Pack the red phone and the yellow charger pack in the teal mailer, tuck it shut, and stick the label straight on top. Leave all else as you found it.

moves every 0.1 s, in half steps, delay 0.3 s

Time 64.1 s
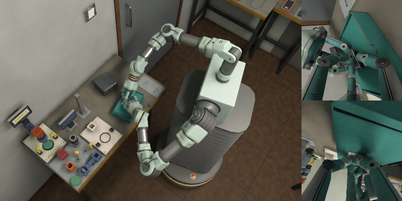C561 R477891463468575442580489442000t500494645i503503645m494502646e543819541 L486887458470560574563571468021t500520647i515491646m485491647e518855346

hold
hold
L504496498
L505496497
hold
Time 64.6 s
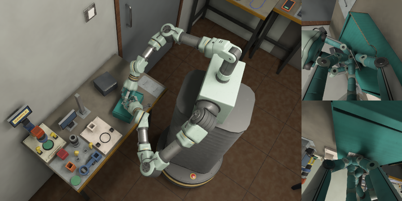C561 R477891463468575442580489442000t500494645i503503645m494502646e543819541 L487888458470560574563571468019t500518646i515491646m485491647e518855346

hold
hold
hold
L505496497
L504496498t500501501
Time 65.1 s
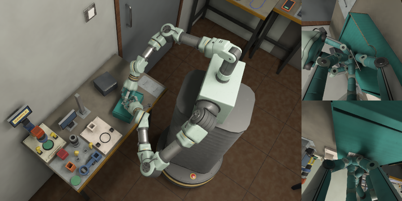C561 R477891463468575442580489442000t500494645i503503645m494502646e543819541 L487887458470560574563571468019t500518646i515491646m485491647e518855345

hold
hold
hold
hold
hold
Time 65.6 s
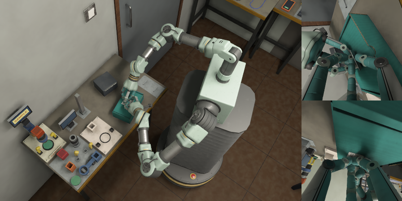C561 R477891463468575442580489442000t500494645i503503645m494502646e543819541 L487887458470560574563571468019t500518647i515491646m485491647e518855345

L501498502
hold
hold
hold
hold
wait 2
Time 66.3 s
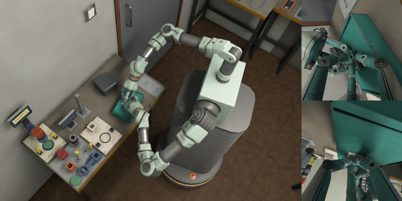C561 R477891463468575442580489442000t500494645i503503645m494502646e543819541 L487887458470560574563571468019t500518647i515491646m485491647e518855345

L504498500
L506498499
L508498498
L513496494
L518496492
R508506498 L525494488
R508502498 L531492486
R508500498 L536488479
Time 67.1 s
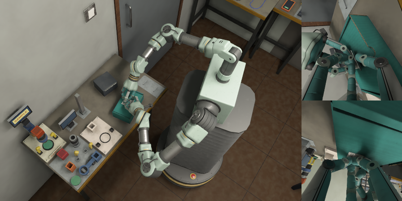C561 R477891463468575442580489442000t500494645i503503645m494502646e543819541 L488887458470560574563571468019t500518647i515491646m485491647e519855345

R508496498 L534484469
R508486498 L518474454
R512480497 L499464441
R521482493 L484458432
R533496489e500486504 L479458430
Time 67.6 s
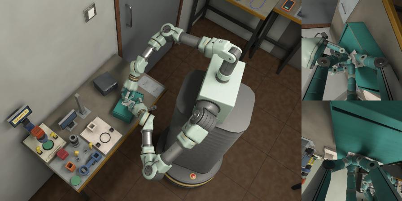C561 R477891463469575442580489442000t500494645i503503645m494502646e543818541 L494886454470560574563571468019t500518647i515491646m485491647e522855341

R531510490e501498502 L480464443
R518516496e498506496 L487472458
R506512499 L494482478
R504504500t500523484i472483473m531484473
R504492500t500517489i478487482m524487481
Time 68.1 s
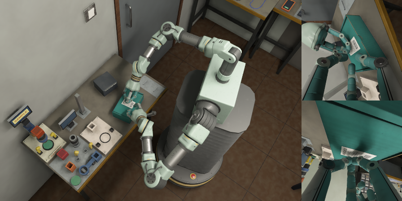C561 R481890461469576442580488442000t500494645i503503645m494502646e543815542 L492878440470560574563571468019t500518647i515491646m485491647e523842328

R506486499t500511493i485491489m517491488
R517482494t500504497i493496495m508495495
R530484488t500500499i498499499m503498498
R537494485
R533504487m503498498
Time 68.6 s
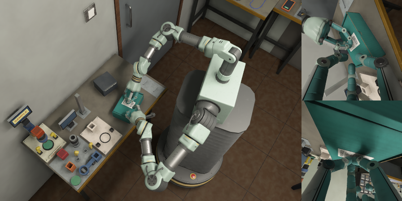C561 R482891461469576442580488442000t500493645i504503646m493502646e543815542 L491876437471560574563571468019t500518647i515491646m485491647e524838325

R523512492i497499498 L503498501
R514514496
R506510499t500501500i500501500m501500500
Ri500501501
R504494500t500501501i500500501m502500500
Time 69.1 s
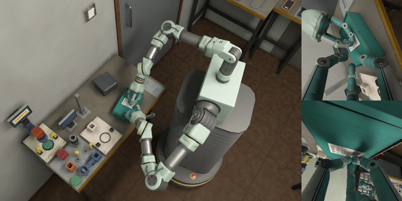C561 R487890458469576442580488442000t500491646i505504646m492502646e543814543 L491876437470560574563571468019t500518647i515491646m485491647e524838325

R503486501t500502501m503499500
R489482505t500503500i500499500
R473480513t500505497i493495496m508496495
R456486520t500517489i478486483m523488482
R448492526t500527480i467480468m534482468
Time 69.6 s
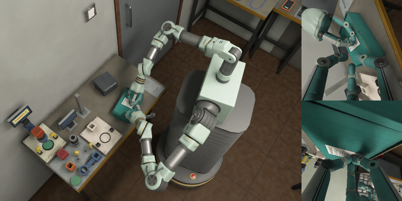C561 R488891458469576442580488442001t500491647i506505647m491503647e544815543 L491876437470560574563571468019t500518647i515491646m485491647e524838325

R455500523t500529478i465479464m536481464
R468506517e498522490
R485512509m536481465e498516492
R494514505t500523484i472482473m531484473
Rt500517489i479485481m524488481
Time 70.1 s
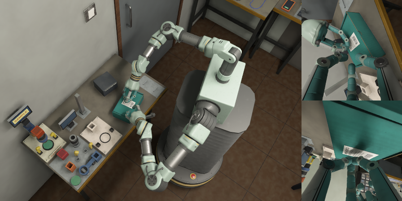C561 R479889462469576442580488442000t500494645i503504646m493501646e543815542 L490876437470560574563571468019t500518647i515491646m485491647e524838325

Rt500510494i486489489m517493489
Rt500504497i494494495m509497495
Rt500514491i482487485m521490485
Rt500525482i470481470m533484470
Rt500528479i467479465m536482465
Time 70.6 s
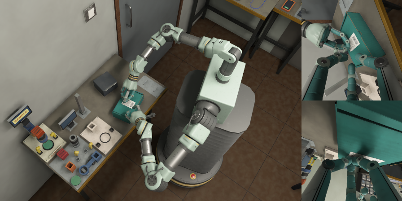C561 R477891463469575442580488442000t500493645i504504646m493502646e542817541 L491876437470560574563571468019t500518647i515491646m485491647e524838325

R504500500
Rt500527480
hold
Rt500528481i467479466m536482466
L505496502
hold
Rt500527480m537481465
Rt500522484i472481473m531484473 L503498501
Rt500516489i479485482m525488481
Rt500510493i486490489m518493488
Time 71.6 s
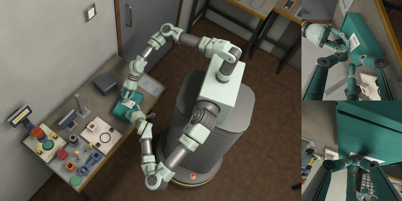C561 R476891464469575442580489442000t500495645i502505645m493502646e542817541 L491876437470560574563571468019t500518647i515491646m485491647e524839325

R504494500t500506495i489492491m514495491 L503494501t500508500i507496501m493496500
R504484500t500492499i504501498m499503497 L503488501t500515500i513493501m486492500
R515470508t500477501i521511501m482513500 L500480496i512493500
R535456523t500473502i527514502m476516502 L493474485
R556450540i522512502m479513502 L486478469
R573452552m489506501 L475490452
R582456557t500498500i504502500m497502500e556456569 L470502441
R584460558i501500500e562460568 L465510435
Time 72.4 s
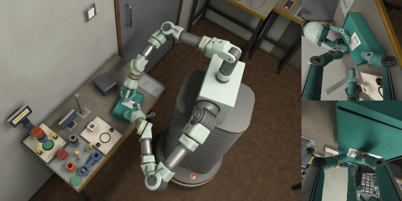C561 R478888465469576442580488442031t500474646i518512646m480511646e543814543 L490874437471560574563571468048t500532647i527484647m473484647e523837324

R584460558e569460567 L464512433
R582460559t500501500m501500500 L463512434
R582460557 L466510436
R581462555t500501500i499499500m501499500 L469510444
R570466547 L477506455
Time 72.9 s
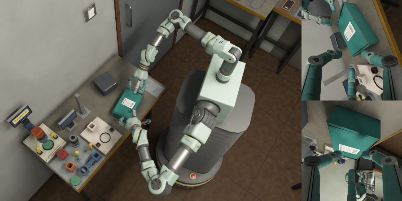C561 R494879476469575442580489441053t500466646i530518647m470517647e556804558 L484874424471560574563571468050t500533647i528483647m471483647e527826316

R554474536 L483502468
R534484522 L492500482
hold
hold
hold
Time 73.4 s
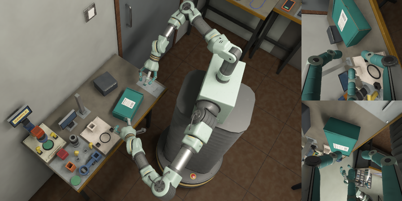C561 R510871488469575442580489441051t500467646i529517647m471517647e572799569 L477877413471560574563571468050t500533647i528483647m471483647e530819312

hold
hold
hold
hold
hold
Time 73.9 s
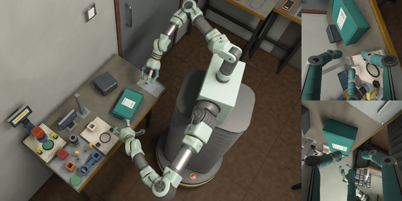C561 R511871489469576442580488442051t500467646i529517647m471517647e574799571 L476877412471560574563571468050t500533647i528483647m471483647e531818312

hold
hold
hold
hold
hold
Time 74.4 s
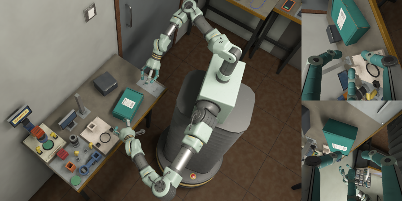C561 R511871489469576442580488442051t500467646i529517647m471516647e574799571 L476877412471560574563571468050t500533647i528483647m471483647e531818312

done
